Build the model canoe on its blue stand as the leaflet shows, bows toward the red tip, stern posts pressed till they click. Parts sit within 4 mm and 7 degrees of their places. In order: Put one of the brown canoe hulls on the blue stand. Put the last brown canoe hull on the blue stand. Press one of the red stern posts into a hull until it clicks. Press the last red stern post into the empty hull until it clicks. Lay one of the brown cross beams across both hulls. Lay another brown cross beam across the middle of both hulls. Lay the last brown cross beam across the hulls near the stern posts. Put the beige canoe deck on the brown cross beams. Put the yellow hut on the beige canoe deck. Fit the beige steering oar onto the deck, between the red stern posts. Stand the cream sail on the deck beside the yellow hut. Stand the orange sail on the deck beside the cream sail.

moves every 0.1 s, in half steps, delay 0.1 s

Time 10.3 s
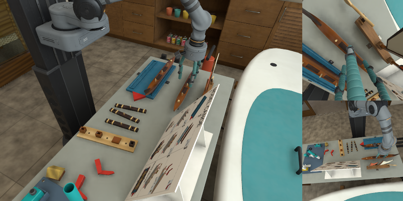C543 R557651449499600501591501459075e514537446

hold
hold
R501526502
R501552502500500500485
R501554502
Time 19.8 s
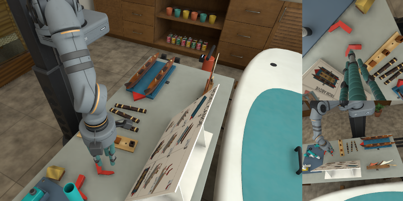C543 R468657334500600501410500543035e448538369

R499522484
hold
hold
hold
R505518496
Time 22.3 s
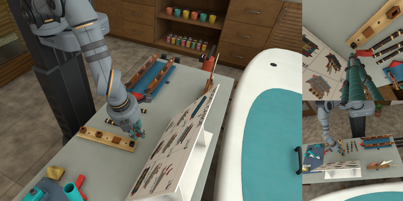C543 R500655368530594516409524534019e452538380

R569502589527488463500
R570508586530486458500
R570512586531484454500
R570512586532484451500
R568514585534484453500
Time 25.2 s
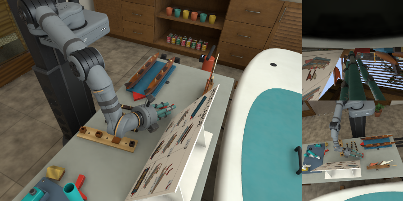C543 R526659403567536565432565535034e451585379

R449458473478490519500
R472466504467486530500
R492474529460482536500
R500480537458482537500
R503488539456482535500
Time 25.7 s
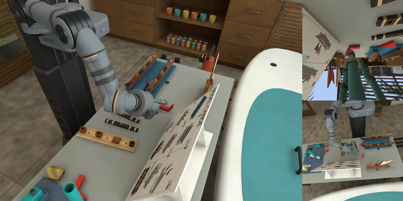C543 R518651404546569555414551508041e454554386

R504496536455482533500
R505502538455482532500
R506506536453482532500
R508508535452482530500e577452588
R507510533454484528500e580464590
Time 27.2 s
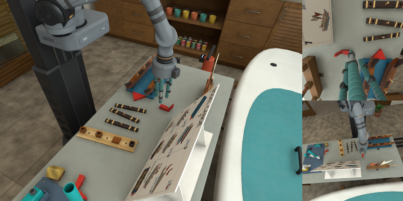C543 R520655419500600500408500461041e486533421

R501532498500478500500
R501542498500486500500
R500548500500494500494
R498542501
R500530500499500498460
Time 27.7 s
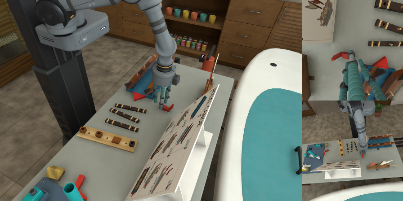C543 R520665418499600500413500451038e489540421

R500516500
R500506500
hold
hold
hold
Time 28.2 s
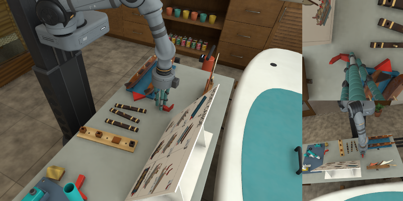C543 R520668418500600500413500451025e490543421

R498496501
R499466502
R500434508500498500500
R497422534501484502500
R495428562501468502500
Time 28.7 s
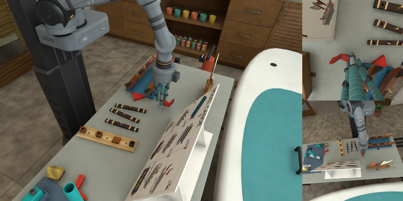C543 R520658420501600500414501449025e488537421

R494448587501456502500
R492466604501448502500
R491476609501446502500
R489480609501446502500e492488569
R489482609502444501500
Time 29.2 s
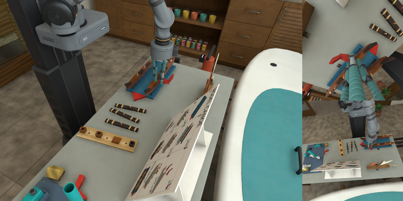C543 R518646449500600499449499414025e484524441

R491484609502444499500
R491490609502446499500
R491496609501446502500
R491500609501446502500
R492502610502446499500
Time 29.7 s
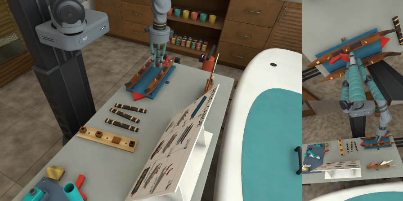C543 R515643479500600500500500400025e484523461

R492504610502446499500
R491508609502446499500
R493510606500446500500
R492512598502452499500
R495522570502466499500
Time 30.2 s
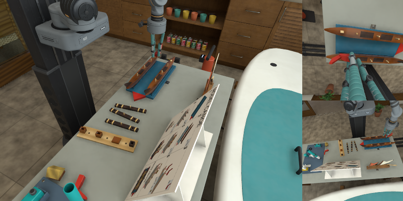C543 R513646508500600499548500412025e486528481

R497528540502480499500
R501520516502492499500
hold
hold
R500498500500500500500
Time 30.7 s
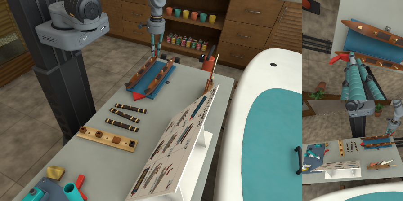C543 R512650514500600500556500417025e487531486

R500500500
R500502500
R498508501
R494512502
R496516501
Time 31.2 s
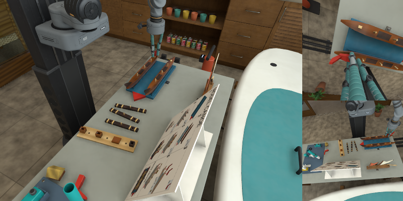C543 R512651514500600500556500417025e487532486

R498518499
R499520498
R499526498
R499524498
R500510500
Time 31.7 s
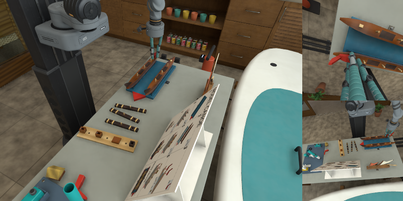C543 R512654514500600501556500417025e487534487

hold
hold
R500502500
R500496500
R500490500
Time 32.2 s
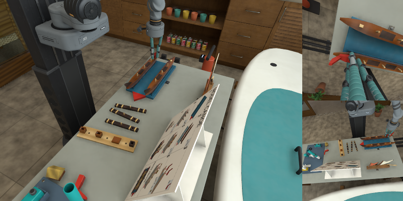C543 R512654514500600500556500417025e487534487

R500484500
hold
hold
hold
R500502500
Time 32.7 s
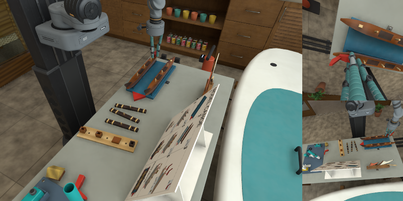C543 R512652514500600500556500417025e487533486

R500504500
R500506500
R500506500
R500506500
R500506500502500499513
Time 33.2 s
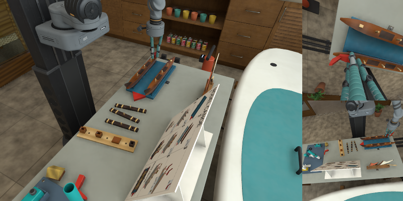C543 R512654514500600500556500417025e487534487

hold
hold
hold
hold
hold
R499494498
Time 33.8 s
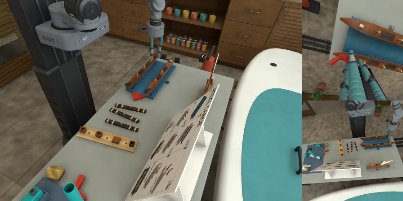C543 R512654514500600501556500417038e487534487

R498468494
R494442485e483460476
R482446453498506501500e473454456
R473466420498512501500e471462442
R469480405500512500500
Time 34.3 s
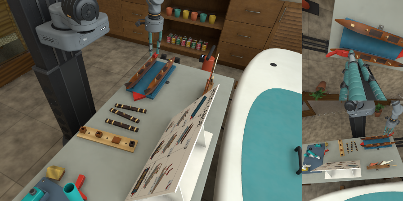C543 R508644504501600500553500415038e482525477

R465488400501512502500
R465490400501512502500
R468490401499512502500
R466490402498512501500
R468490401498512501500
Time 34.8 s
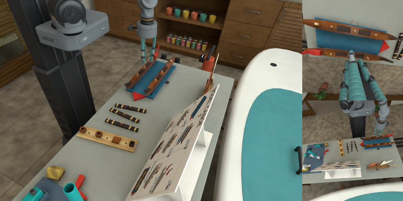C543 R500641480500600501544500410038e475518463

R466490402499514502500
R466492402499514502500
R468494401500512500500
R468496401500512500500
R466500402498512501500
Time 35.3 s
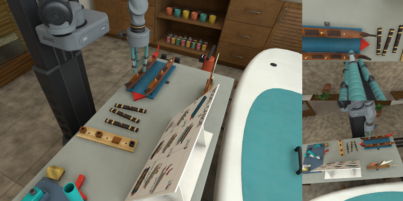C543 R491639452500600501533501405038e468512445

R466502402498512501500
R466504402499512502500e475500434
R468504401498514501500e475504434
R468506401498514501500e475504434
R466510404500512500500e474508430
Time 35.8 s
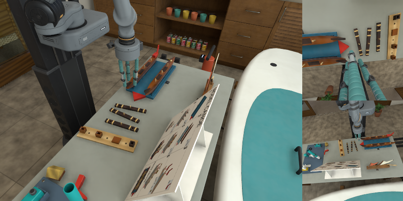C543 R482639424500600501521500402038e461510426

R466512404500512500500e472512431
R468512401498512501500
R468514401498512501500
R468516401498512501500
R468516401498512501500
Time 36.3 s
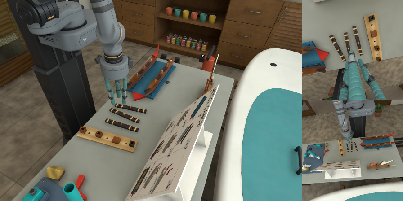C543 R471643395500600501508501400038e452515403

R468518403498512501500
R468520403498512501500
R470520402498512499500
R470520402498512499500
R468522403498512501500
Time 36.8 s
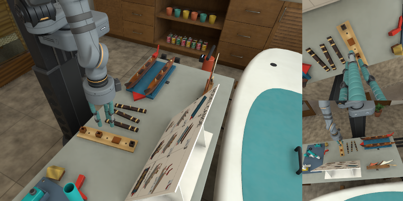C543 R463648370500600501498501400038e445520388

R468524403498512501500
R470524402498512501500
R470524402498512501500
R471524404496512501500
R470524409496512499500
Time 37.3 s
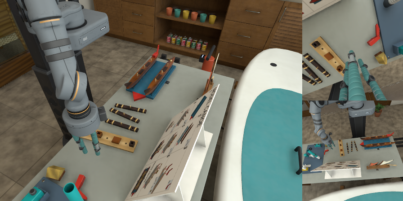C543 R454655343500600502486502401038e437531372

R473522414498512499500
R478518431498508501500
R486514450498506501500
R495506474
hold
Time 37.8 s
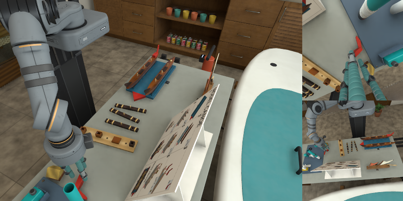C543 R447660325500600501478501402038e432543362

R502500499
hold
R500504500
R498520499
R498536499500500500493
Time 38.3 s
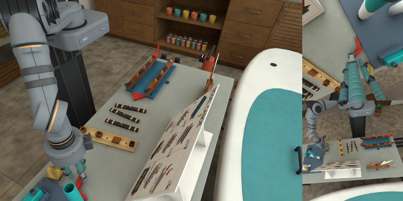C543 R448660324500600500478500402038e432544362

R499538498e500534494
R502530499500500500462e496528501
R500516500e496518501
R498506501e498504501
Re498500501
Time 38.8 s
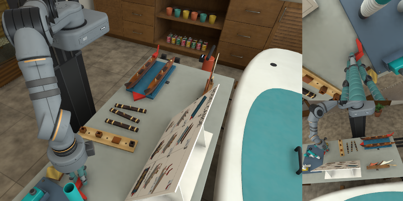C543 R447668324500600500478500402023e432551361

hold
hold
R501502502500498500500
R502490508500490500500
R508480514500480500500
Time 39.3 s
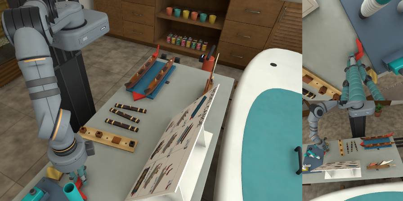C543 R447668324500600500480500402022e431551361

R514482521500466500500
R516494529500456500500
R517502531500454500500
R516502529502458499500
R512500521502468499500
